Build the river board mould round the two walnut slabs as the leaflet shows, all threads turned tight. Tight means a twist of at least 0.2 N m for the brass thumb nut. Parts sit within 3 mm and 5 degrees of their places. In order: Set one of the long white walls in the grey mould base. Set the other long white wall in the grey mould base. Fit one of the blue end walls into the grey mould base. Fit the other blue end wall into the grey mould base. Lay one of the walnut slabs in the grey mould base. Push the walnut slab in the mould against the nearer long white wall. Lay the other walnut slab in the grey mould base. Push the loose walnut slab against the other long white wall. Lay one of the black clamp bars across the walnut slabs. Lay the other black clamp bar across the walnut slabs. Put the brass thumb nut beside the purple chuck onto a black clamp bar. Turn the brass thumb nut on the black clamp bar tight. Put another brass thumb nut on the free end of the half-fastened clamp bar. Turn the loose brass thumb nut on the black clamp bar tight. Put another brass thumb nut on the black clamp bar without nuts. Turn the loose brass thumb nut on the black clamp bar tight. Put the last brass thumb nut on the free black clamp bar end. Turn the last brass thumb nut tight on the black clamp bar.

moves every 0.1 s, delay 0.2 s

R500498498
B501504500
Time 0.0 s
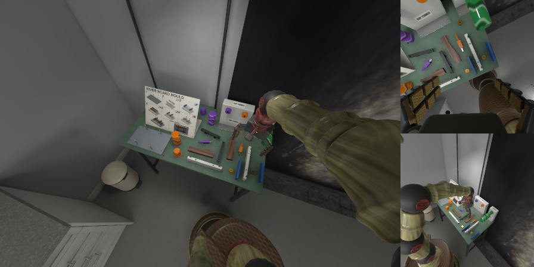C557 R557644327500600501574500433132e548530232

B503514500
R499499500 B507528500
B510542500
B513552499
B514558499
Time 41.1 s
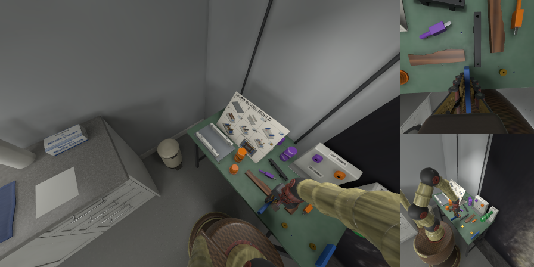C557 R588695277502600499560498420011e558538230

R449490541
R450490543
R451490545501499502500
R455490548
R459490550
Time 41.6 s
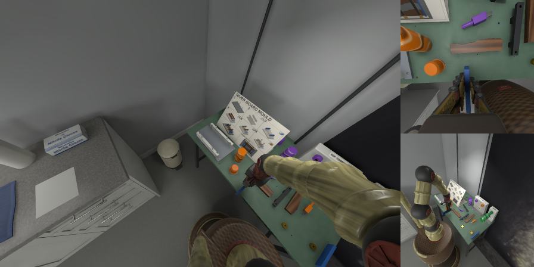C557 R561691299501600500561499421011e550538237

R466490552
R473490554
R482491554
R489492554
R497492556
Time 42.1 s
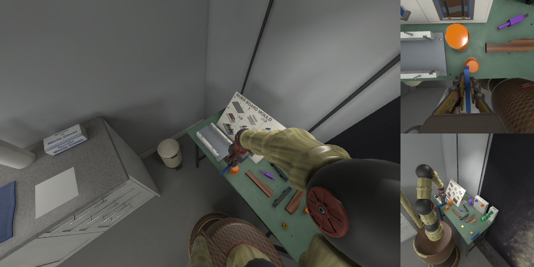C557 R545686326500600499561499421011e545542253

R502493558
R504499553
R504506546
R503517532
R502525519
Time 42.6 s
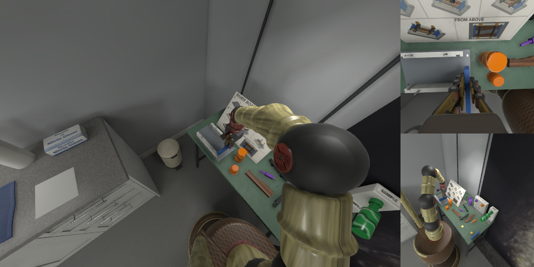C557 R544685354500600499561500421011e545552271

R501527507
R500520501
R500509498
R500502497501500500500
hold
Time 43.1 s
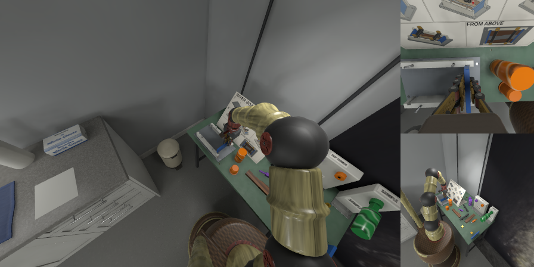C557 R545697359500600500561500421011e546559279

hold
hold
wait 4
R501499498
R501501498
R501502498
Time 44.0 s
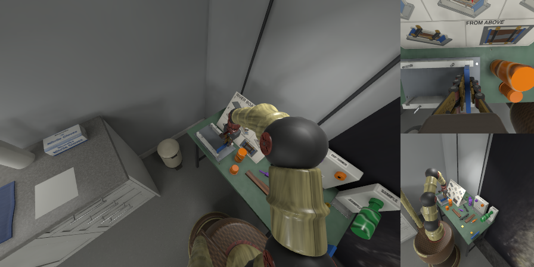C557 R545697359500600501561501421011e546559279

R501502499
R500503499
R500505498
R500503498
hold
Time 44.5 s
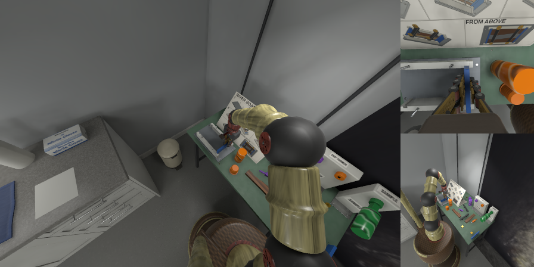C557 R545700359500600500561501421011e546560280

hold
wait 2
R500505499
R499512499
R499517499
R500515499
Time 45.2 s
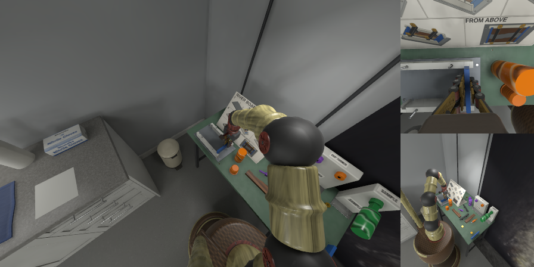C557 R545702359500600500561501421011e546562282

R500510499
R500505499
R500501498
hold
hold
